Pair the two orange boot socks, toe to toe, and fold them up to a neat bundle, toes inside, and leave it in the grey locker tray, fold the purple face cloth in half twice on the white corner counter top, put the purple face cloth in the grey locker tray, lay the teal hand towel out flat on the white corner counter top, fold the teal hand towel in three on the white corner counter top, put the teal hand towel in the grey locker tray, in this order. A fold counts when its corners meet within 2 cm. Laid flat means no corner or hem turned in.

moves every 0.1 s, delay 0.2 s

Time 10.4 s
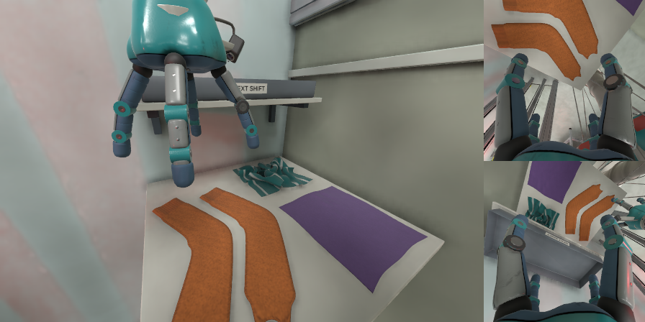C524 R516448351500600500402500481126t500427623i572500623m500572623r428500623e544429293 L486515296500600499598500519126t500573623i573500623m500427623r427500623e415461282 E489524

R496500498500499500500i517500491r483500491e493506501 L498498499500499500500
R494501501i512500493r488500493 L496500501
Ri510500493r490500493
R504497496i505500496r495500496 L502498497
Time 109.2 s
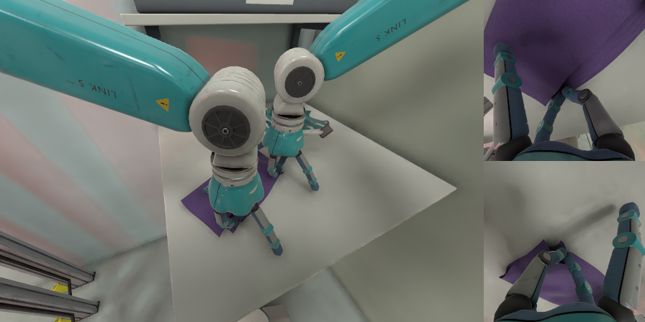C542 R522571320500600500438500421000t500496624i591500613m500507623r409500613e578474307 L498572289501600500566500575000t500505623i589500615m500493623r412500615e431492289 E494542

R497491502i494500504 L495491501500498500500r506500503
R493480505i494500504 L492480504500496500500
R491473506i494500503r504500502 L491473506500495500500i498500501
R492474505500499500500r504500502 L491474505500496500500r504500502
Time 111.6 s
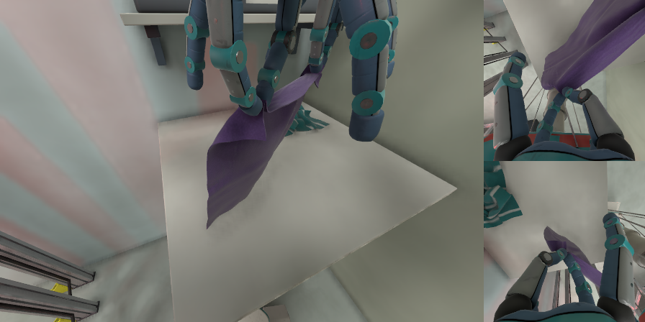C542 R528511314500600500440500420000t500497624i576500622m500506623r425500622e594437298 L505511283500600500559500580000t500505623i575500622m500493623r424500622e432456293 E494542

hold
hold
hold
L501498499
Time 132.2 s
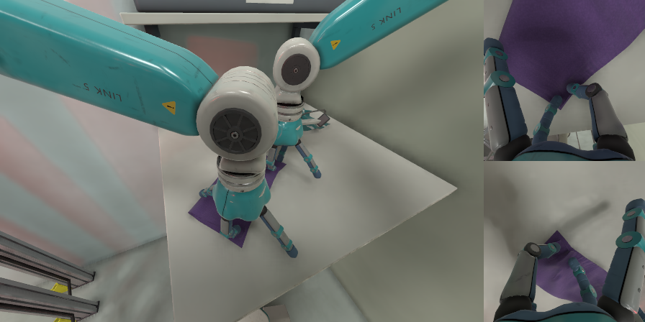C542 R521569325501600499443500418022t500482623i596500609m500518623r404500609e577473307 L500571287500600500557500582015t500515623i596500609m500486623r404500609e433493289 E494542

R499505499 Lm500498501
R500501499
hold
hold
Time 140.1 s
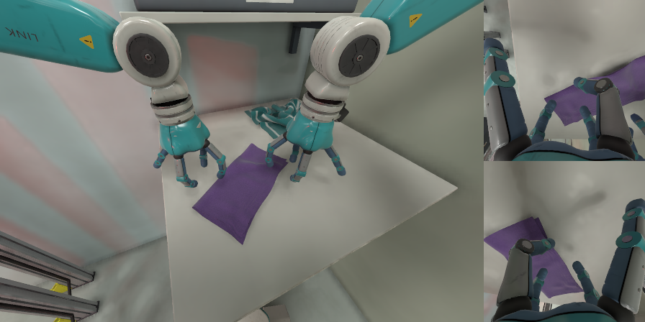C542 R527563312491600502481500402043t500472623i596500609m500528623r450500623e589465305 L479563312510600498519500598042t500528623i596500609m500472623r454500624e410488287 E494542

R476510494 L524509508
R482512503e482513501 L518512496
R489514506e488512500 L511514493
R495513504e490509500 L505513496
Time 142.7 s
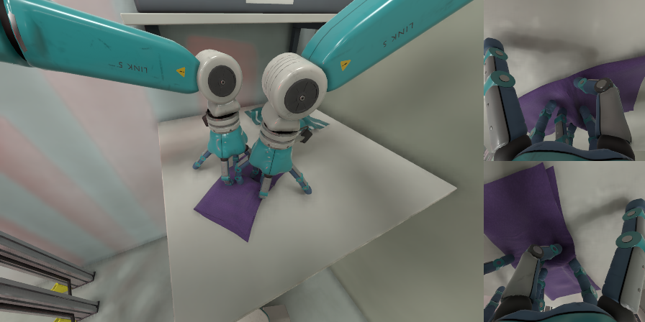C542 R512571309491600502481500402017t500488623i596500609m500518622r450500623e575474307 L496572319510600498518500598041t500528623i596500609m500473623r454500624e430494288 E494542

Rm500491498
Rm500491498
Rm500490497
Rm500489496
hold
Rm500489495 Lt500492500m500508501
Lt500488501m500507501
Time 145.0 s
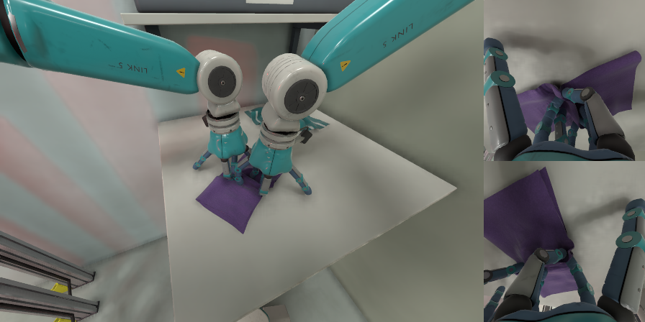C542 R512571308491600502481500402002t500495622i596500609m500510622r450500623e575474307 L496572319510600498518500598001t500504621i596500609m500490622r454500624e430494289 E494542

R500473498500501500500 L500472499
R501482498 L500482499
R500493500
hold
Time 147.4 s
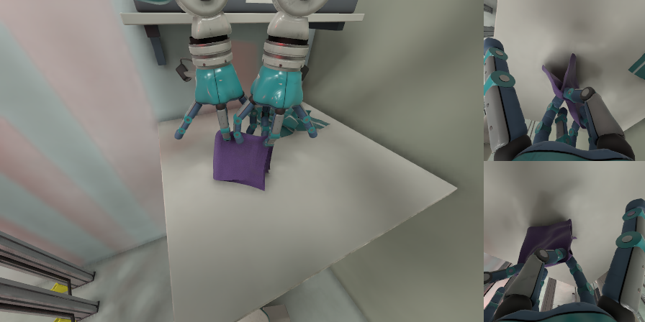C542 R512544319491600498516500401002t500495622i596500609m500510623r450500623e580458306 L493545322510600502484500599001t500505621i596500609m500491622r454500624e423479292 E494542

R502513471502492500500 L502513466501493500500
R502518466503496500500e499500500 L503518463503496500500
R502520466504498500500 L503520464504498500500e497509498
R502521468505499500500 L502522467505499500500
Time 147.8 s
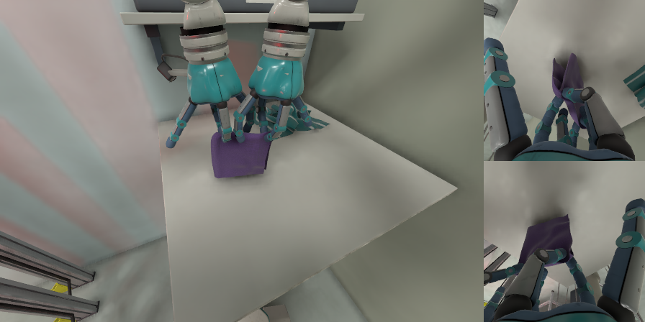C542 R512544315491600497536501407002t500495622i596500609m500510623r450500623e581458306 L492544315509600504464499593001t500505621i596500609m500491622r454500624e419479291 E494542

R502522472506499501500 L503522471505499500500
R502525474505498501500 L502525473505498501500
R501524476505498500500 L502524475505498501500
R501524476505499500500 L502524475505499500500
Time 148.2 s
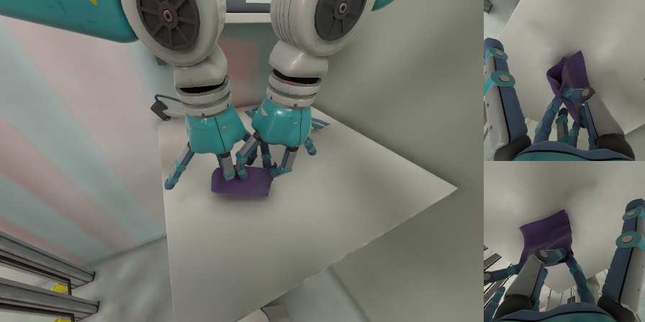C542 R513554302491600504539507408002t500495622i596500609m500510623r450500623e578460307 L493554301509599511461493592001t500505621i596500609m500491622r454500624e419484290 E494542

R502524476505499501500 L502524475505499500500
R502523478505499501500 L502523477504499500500
R501514486503499500500 L502514486
L500504495501500500500
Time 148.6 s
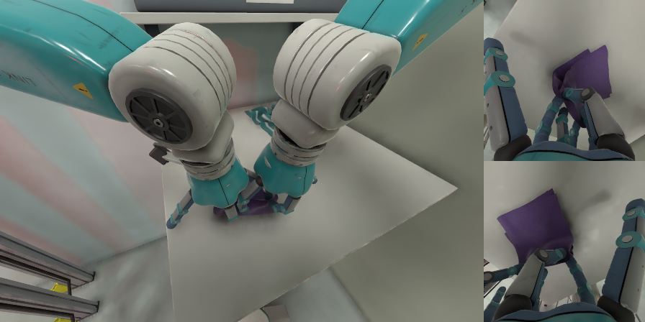C542 R514564292490599511540514410002t500495622i596500609m500510623r450500623e575470307 L494565291508598519459486590001t500505621i596500609m500491622r454500624e421492288 E494542

L500499499
hold
hold
hold
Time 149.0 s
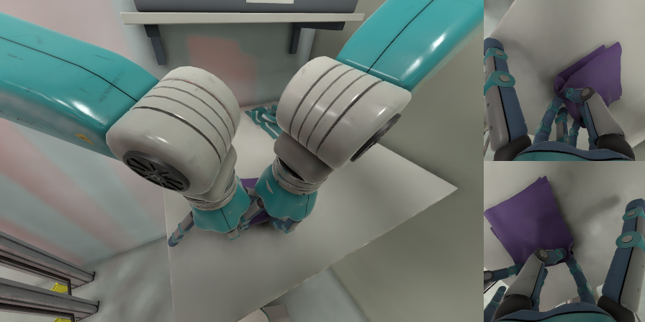C542 R514568289490599513541516410002t500495622i596500609m500510623r450500623e573474307 L494569287508597521459484590001t500505621i596500609m500491622r454500624e422496287 E494542

hold
R500500500
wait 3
R500486503498504500500 L499486507498503500500
R499473508495507500500 L499473514495507500500
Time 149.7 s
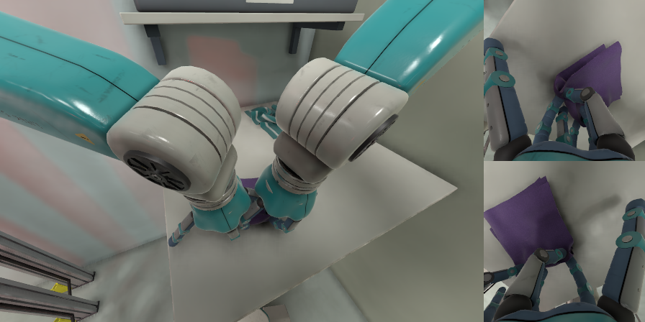C542 R514569289490599513541516410002t500495622i596500609m500510623r450500623e573474307 L494569287508597521459484590001t500505621i596500609m500491622r454500624e422496287 E494542

R498468510494509500500e508472501 L498468516494509500500
R498469508494509500500e506475500 L498468515494510500500
R497469504495511500500e506478499 L498469512495511501500e496485503
R496469499495513501500e505482499 L497470508495512501500e495476504
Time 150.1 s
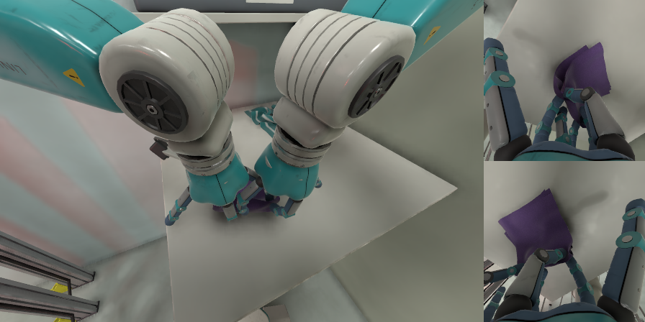C542 R514560292491599508533511406002t500495622i596500609m500510623r450500623e576467307 L494560292509598515466489594001t500505621i596500609m500491622r454500624e419489289 E494542

R495470496496514501500 L496471504496513501500e495472504
R494472492496514501500 L496472502497514501500e496476503
R493473490496514501500 L496473500496515501500
R493475490497513501500 L496474500497514501500
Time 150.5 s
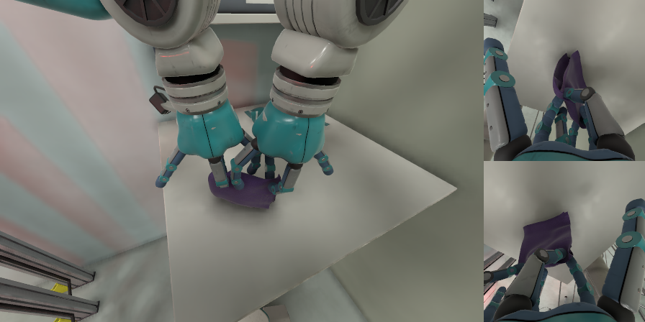C542 R512548292491600503516504401002t500495622i596500609m500510623r450500623e578459307 L493548296510599506483495599001t500505621i596500609m500491622r454500624e417478291 E494542

R496484494498509500500 L498484500498509500500
R499494497 L499494499
hold
hold
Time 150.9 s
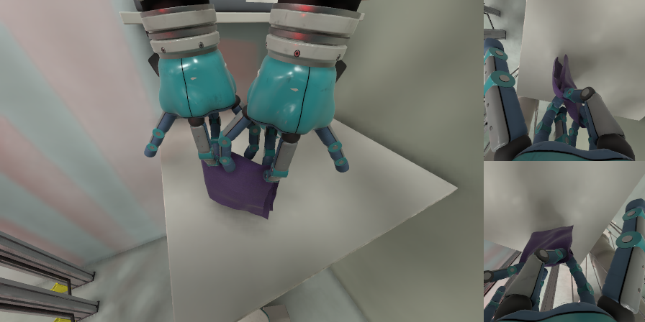C542 R510538289491600500498500400002t500495622i596500609m500510623r450500623e578454306 L491538296510600500502500600001t500505621i596500609m500491622r454500624e415472291 E494542

hold
hold
hold
hold
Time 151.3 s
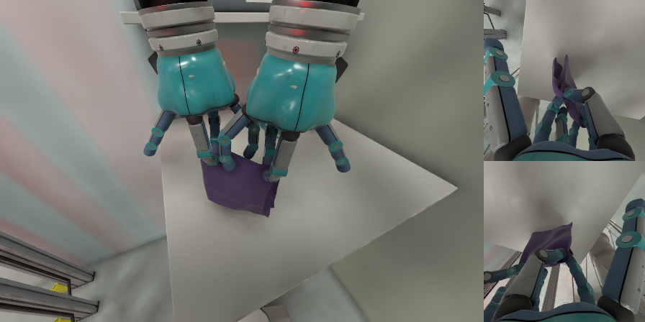C542 R510538289491600500497500400002t500495622i596500609m500510623r450500623e578454306 L491538296510600500503500600001t500505621i596500609m500491622r454500624e415472291 E494542

hold
hold
hold
hold
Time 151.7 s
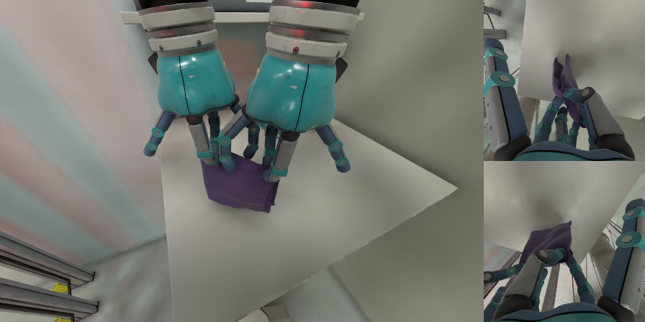C542 R510538289491600500497500400002t500495622i596500609m500510623r450500623e578454306 L491538296510600500503500600001t500505621i596500609m500491622r454500624e415472291 E494542

hold
hold
hold
hold
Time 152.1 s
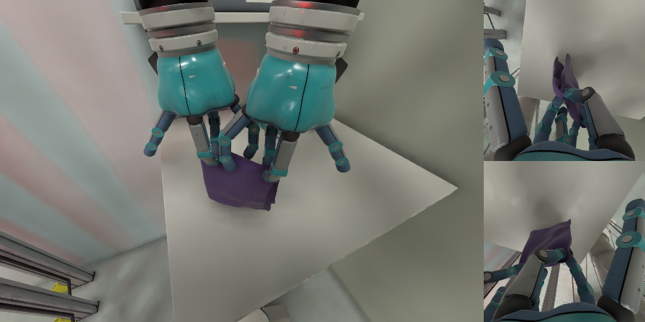C542 R510538289491600500497500400002t500495622i596500609m500510623r450500623e578454306 L491538296510600500503500600001t500505621i596500609m500491622r454500624e415472291 E494542

hold
hold
hold
hold
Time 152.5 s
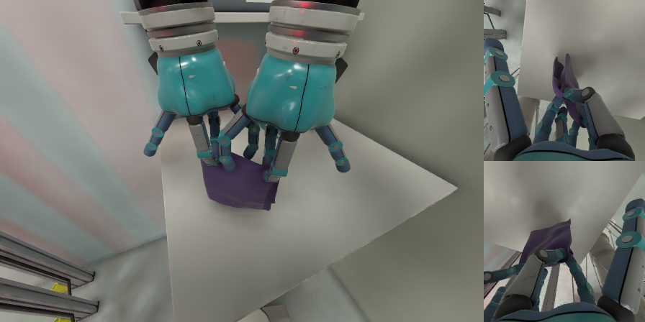C542 R510538289491600500497500400002t500495622i596500609m500510623r450500623e578454306 L491538296510600500503500600001t500505621i596500609m500491622r454500624e415472291 E494542

hold
hold
hold
hold
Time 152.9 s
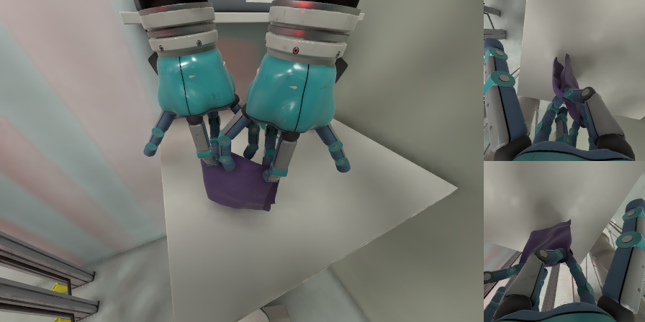C542 R510538289491600500497500400002t500495622i596500609m500510623r450500623e578454306 L491538296510600500503500600001t500505621i596500609m500491622r454500624e415472291 E494542

hold
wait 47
R501498512507496498500 L500498509507496499500
R501498524514492497500 L500498519513491497500
R501498529516490496500 L499498522516490495500
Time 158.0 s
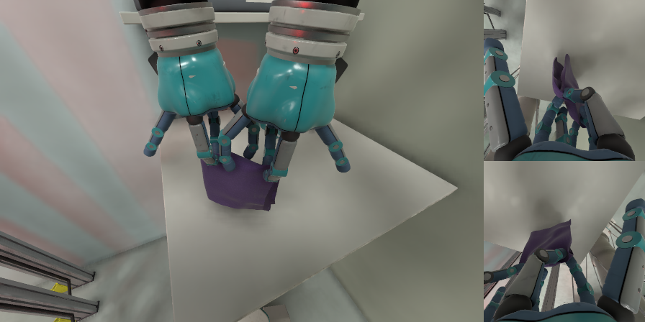C542 R510538289491600501498501400002t500495622i596500609m500510623r450500623e578454306 L491538297510599501502499600001t500505621i596500609m500491622r454500624e415472291 E494542

R502499529516490495500e490490499 L499499521516490495500
R502498530516490495500 L499499522516490496500
R501498529516490496500 L499499522516490496500
R501499529516490498500 L500499522517490497500
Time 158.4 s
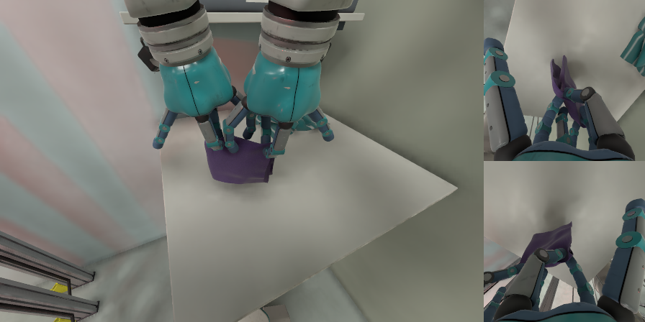C542 R510538303496597523513523404002t500495622i596500609m500510623r450500623e575451306 L491538307514596525486477596001t500505621i596500609m500491622r454500624e413471291 E494542

R502499529517490499500 L501499522517490499500
R502499529517490499500e498500500 L502499522517490500500t500494497
R502499529517490499500e498500500 L501499521517490500500
R501499529517490500500 L500499521517490499500
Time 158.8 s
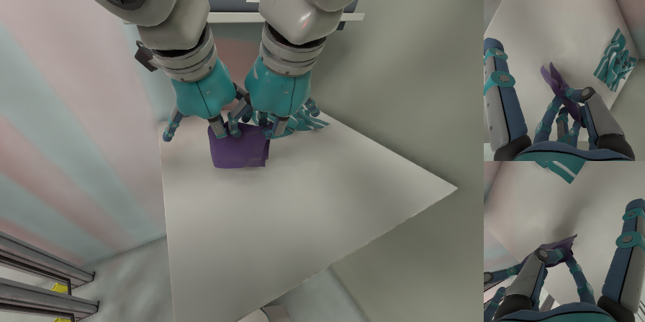C542 R511538316494589545528545415002t500495622i596500609m500509622r450500623e573450306 L491538318511586550472455585001t500505621i596500609m500491622r454500624e414474291 E494542

R501499526515491500500 L501500520515491499500
R501499516510495500500 L502499513509494500500
R501499505504498500500 L500499504504498500500
hold
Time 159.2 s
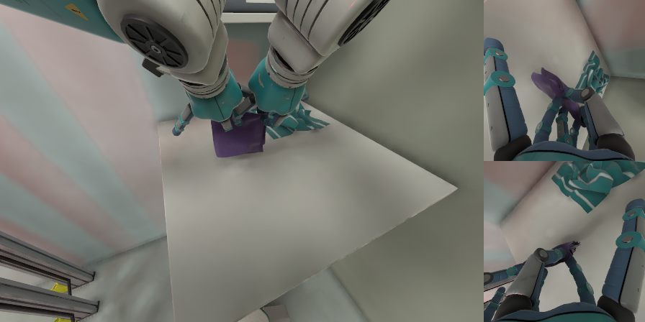C542 R511538329487577562539562432002t500494622i596500609m500509622r450500623e574451306 L491538327504573568461438568001t500505622i596500609m500491622r454500624e419478291 E494542

hold
hold
hold
hold
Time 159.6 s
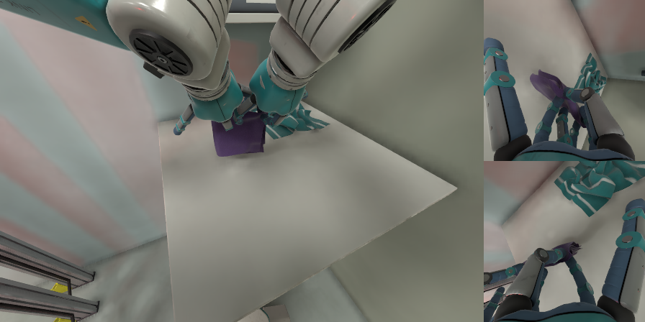C542 R511538329486576563539563433002t500494622i596500609m500509622r450500623e574452306 L491538328504571570460437567001t500505622i596500609m500491622r454500624e420479291 E494542

hold
hold
hold
L500498499
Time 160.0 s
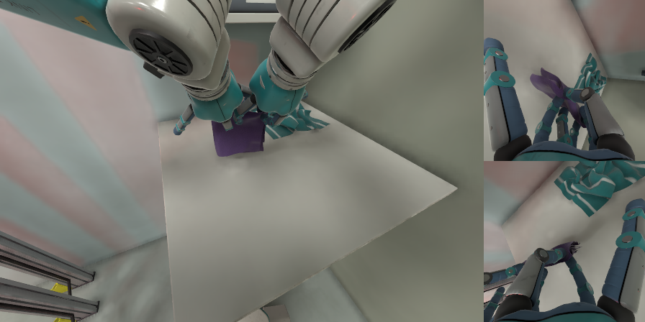C542 R511538329486576563539563433002t500494622i596500609m500509622r450500623e574452306 L491538328504572570460437567001t500505622i596500609m500491622r454500624e420479291 E494542

hold
hold
hold
hold
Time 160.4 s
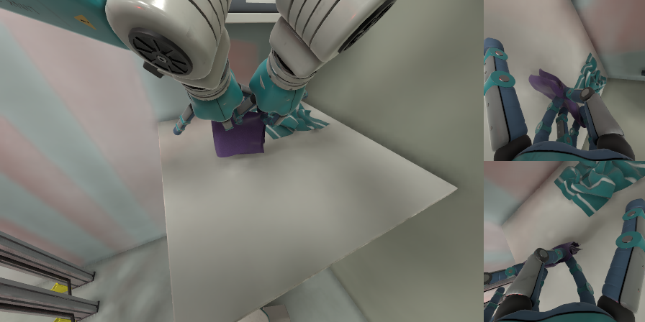C542 R511538329486576563539563433002t500494622i596500609m500509622r450500623e574452306 L491538328504572570460437567001t500505622i596500609m500491622r454500624e420479291 E494542

hold
hold
hold
hold
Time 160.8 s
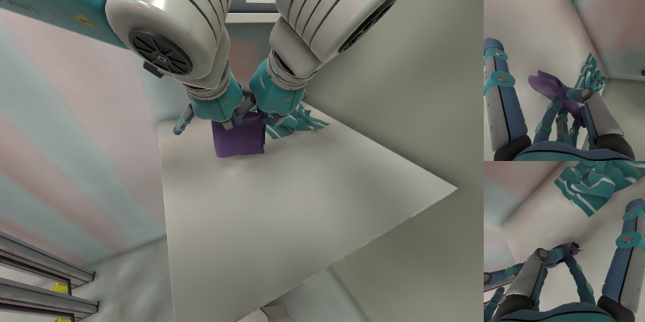C542 R511538329486576563539563433002t500494622i596500609m500509622r450500623e574452306 L491538328504572570460437567001t500505622i596500609m500491622r454500624e420479291 E494542

hold
hold
hold
hold
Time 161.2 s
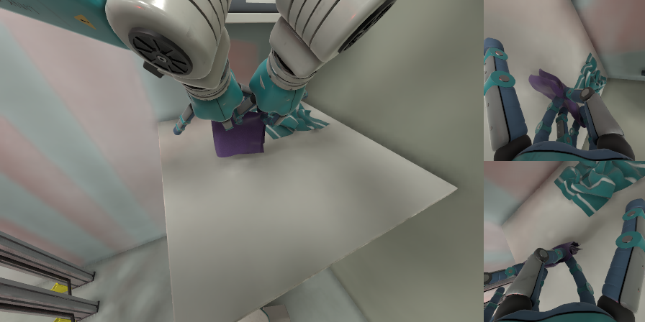C542 R511538329486576563539563433002t500494622i596500609m500509622r450500623e574452306 L491538328504572570460437567001t500505622i596500609m500491622r454500624e420479291 E494542

hold
hold
hold
hold
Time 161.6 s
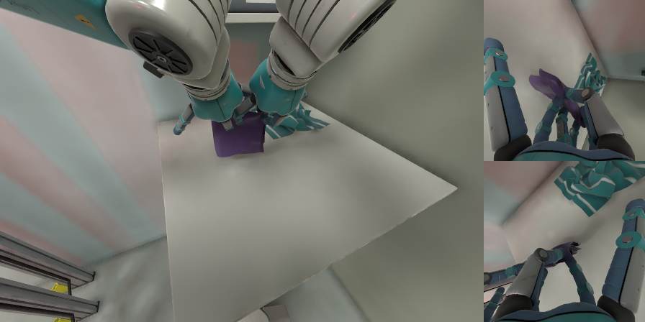C542 R511538329486576563539563433002t500494622i596500609m500509622r450500623e574452306 L491538328504572570460437567001t500505622i596500609m500491622r454500624e420479291 E494542

hold
hold
hold
hold
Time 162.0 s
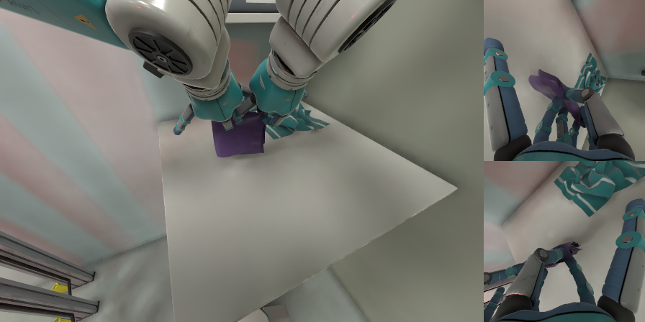C542 R511538329486576563539563433002t500494622i596500609m500509622r450500623e574452306 L491538328504572570460437567001t500505622i596500609m500491622r454500624e420479291 E494542

hold
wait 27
R500502497507500500500 L500503496507500501500
R501506493514500501500 L500506493513500501500
R501509488514500501500 L501509488513500501500e510512499
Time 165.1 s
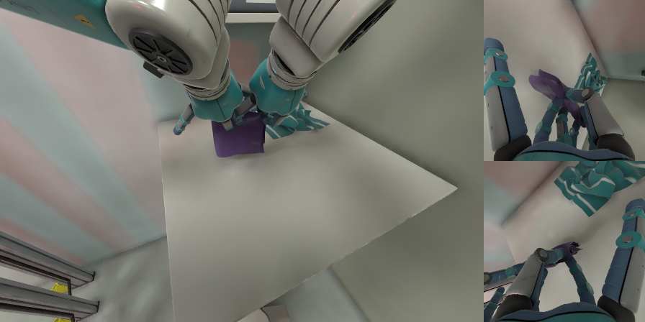C542 R511538329486576563539563433002t500494622i596500609m500509622r450500623e574452306 L491538328504572570460437567001t500505622i596500609m500491622r454500624e420479291 E494542

R501509485511500501500 L502509486511500501500e511511499
R501510482 L502510482507500501500e512507500
R501512478502500500500 L502512478e512503501
R502513477500500500500 L502513477499500500500e511505500
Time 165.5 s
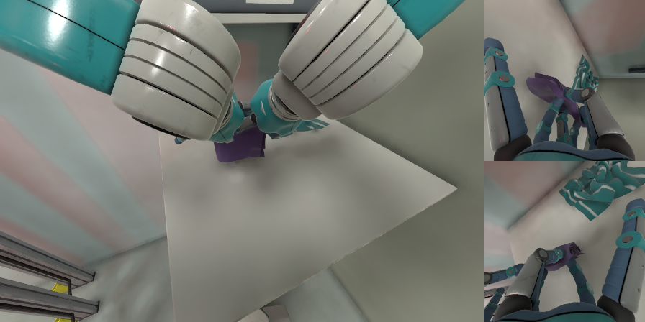C542 R511542326485563576539574446002t500494622i596500609m500509622r450500623e569460307 L491542324503558581461426555001t500505622i596500609m500491622r454500624e424484291 E494542

R502515476497500500500e492514500 L502514476496500499500e507510498
R502516476493500499500 L501516476493499499500
R502516476490500499500 L501517476490500500500
R502517477486500499500 L502517477486500499500
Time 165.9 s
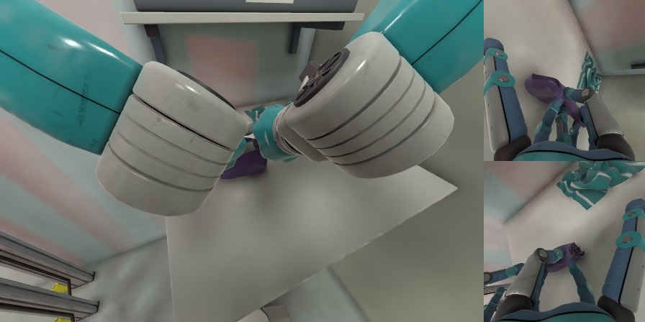C542 R512547316485563576538574445002t500494622i596500609m500509622r450500623e566467307 L492548315503558581461426555001t500505622i596500609m500491622r454500624e428486291 E494542

R502518478481500498500 L502517478481500498500
R501517479479500498500e507500500 L501517479479500498500
R501517480479500499500e507499500 L502517480479500499500
R502516481479500499500 L502516481479500499500
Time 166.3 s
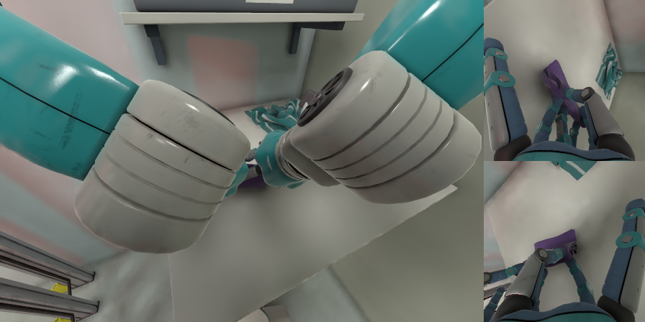C542 R513556306487578561540561431002t500494622i596500609m500509622r450500623e567471307 L493556304504574567460439569001t500505622i596500609m500491622r454500624e426491289 E494542

R502516482479500498500 L502516482479500498500e493505497
R501516482479500498500 L501516482480500498500e493505497
R501515483481500499500 L501514483482500498500e495506497
R501509489488500499500 L501508489488500499500
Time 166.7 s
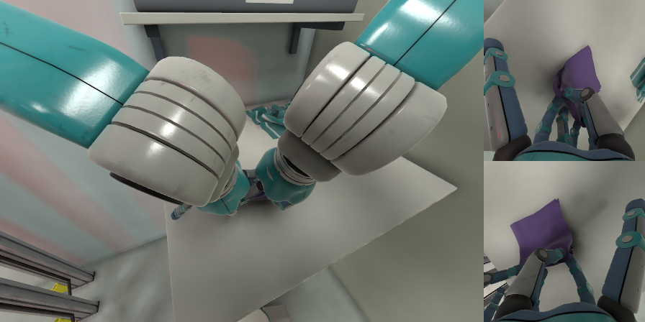C542 R514564297489593534541536416002t500494622i596500609m500509622r450500623e570471307 L494564296506591541459464584000t500505622i596500609m500491622r454500624e423494288 E494542

hold
hold
hold
hold
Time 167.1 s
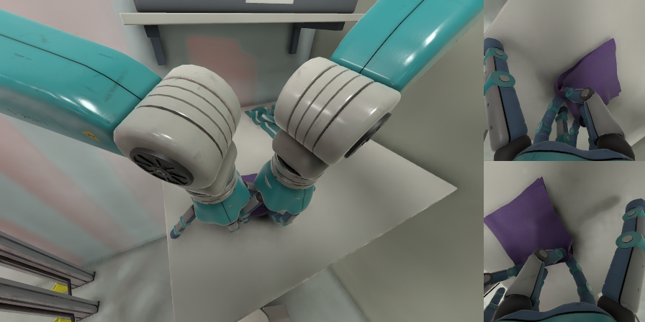C542 R514569292490598516541519411002t500495622i596500609m500509623r450500623e571472307 L494569291507597524459481589000t500505621i596500609m500491622r454500624e422495287 E494542

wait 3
Rt500490499m500507500
hold
Rt500488501m500507500
Rt500484502m500508500 L500499499
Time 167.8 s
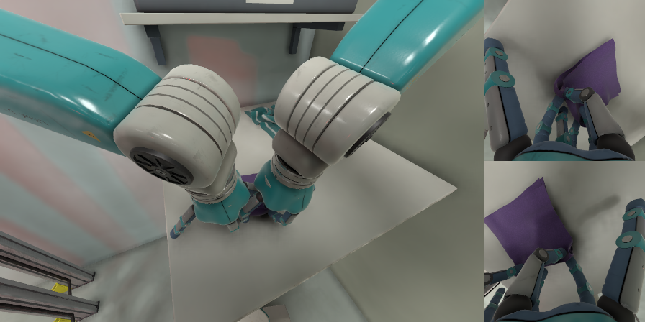C542 R514568292490598517541519411003t500493621i596500609m500509622r450500623e572472307 L494569291507597525458480589000t500505621i596500609m500491622r454500624e422495287 E494542

Rt500487502m500509500
Rm500510501
Rm500509501
hold
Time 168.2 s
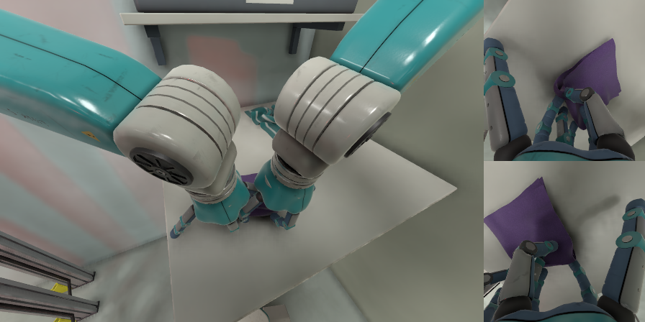C542 R514568292490598517541519411031t500475623i596500609m500519622r450500623e572472307 L494569291507597525458480589000t500505621i596500609m500491622r454500624e422495287 E494542

hold
hold
hold
hold
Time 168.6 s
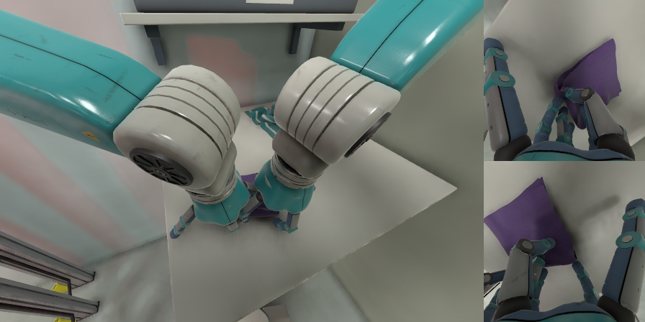C542 R514568292490598517541519411043t500472623i596500609m500528623r450500623e572472307 L494569291507597525458480589000t500505621i596500609m500491622r454500624e422495287 E494542

hold
Lt500510499m500493500
hold
Lt500512501m500493500
Lt500517503m500492500
Lm500491500
Lm500490501
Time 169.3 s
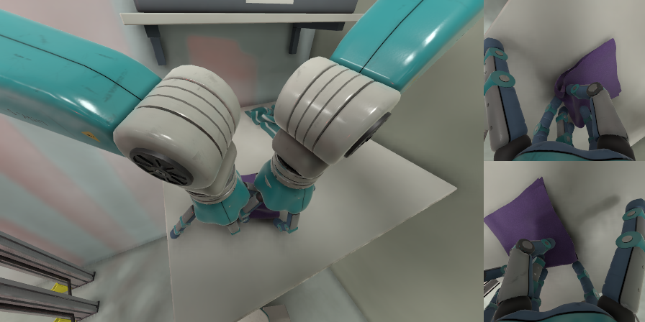C542 R514568292490598517541519411043t500472623i596500609m500528623r450500623e572472307 L494569291507597525458480589015t500514621i596500609m500486622r454500624e422495287 E494542

Lm500490501
hold
hold
hold
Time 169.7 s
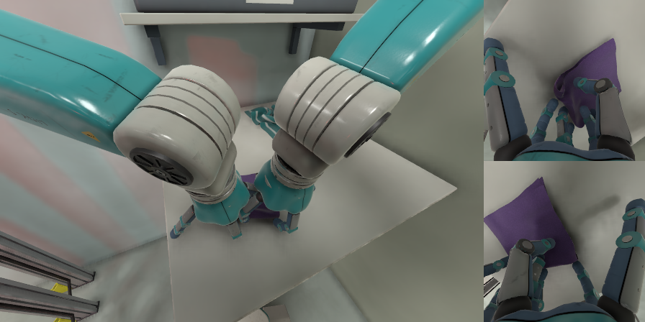C542 R514568292490598517541519411043t500472623i596500609m500528623r450500623e572472307 L494569291507597525458480589039t500528623i596500609m500476623r454500624e422495287 E494542

hold
Rt500499500m500501500r480500499 L494481496
R500496499r458500488 L486465492
R499482495500501500500r459500486 L472468494
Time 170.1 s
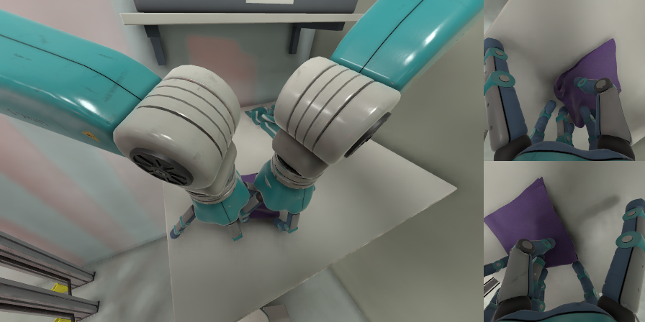C542 R514568292490598517541519411043t500472623i596500609m500528623r449500624e571472307 L494568290507597524458481589043t500528623i596500609m500472623r454500624e422495287 E494542

R496471492500503500500r476500488 L459481498e459481495
R490477493499511499500r489500492 L452488501e453480490
R484490496497519498500r495500496 L451489504498501501500
R481497498496523498500e479507499 L452490508494504503500
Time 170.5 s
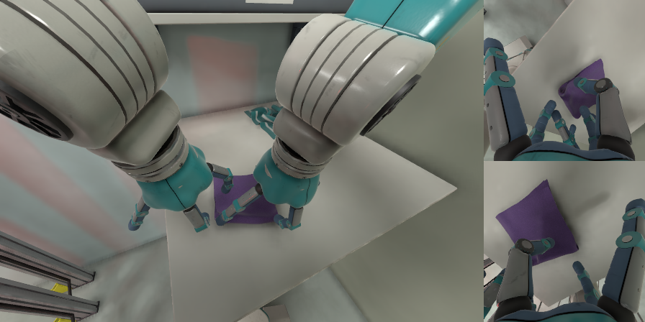C542 R513561291491598517538519409044t500471623i596500609m500529623r408500612e572468307 L480557289507597525458480589043t500528623i596500609m500472623r454500624e410487287 E494542

R482499498497521498500 L453490511491507504500
R489499498499513499500 L453491513490508504500
L453491515490508504500
L454491515490507504500
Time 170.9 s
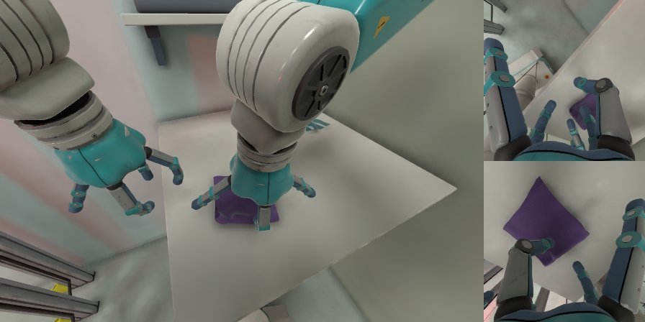C542 R506560290499599514509514401044t500471623i596500609m500529623r403500608e564469307 L459553293505599515466487593043t500528623i596500609m500472623r454500624e391477280 E494542

L457492514490507504500
L473494508e491488492
L490497502498502501500
hold
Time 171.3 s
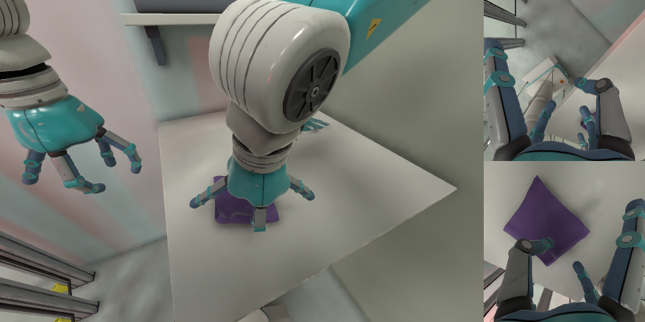C542 R505560290499599514508514401044t500471623i596500609m500529623r404500608e563470307 L441550299501600501475499597043t500528623i596500609m500472623r454500624e380469273 E494542

hold
R497507500501498500500 Lr479500499
R495516500503497500500 Lr451500486
R496518500503497500500
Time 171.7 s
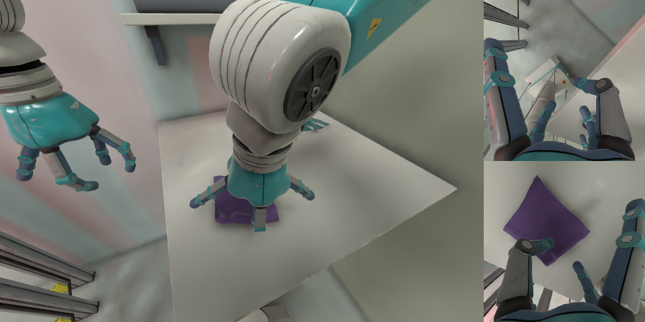C542 R505560290499599514508514401044t500471623i596500609m500529623r404500608e563470307 L440550299500600500476500597043t500528623i596500609m500472623r453500624e379467272 E494542

R498516500 Lr477500490
R499514500 Lr490500492
R499512499
R500507499
